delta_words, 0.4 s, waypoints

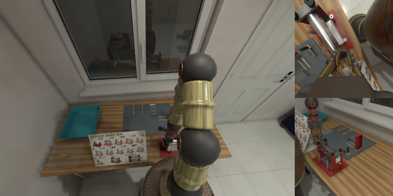R 162 913 358, 0 100 -1, -39 -1 -92, 22. Base. Camera 1093, 0 74 67, 100 0 0

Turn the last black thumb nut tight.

R up 1 cw 24 close 22 B500500500
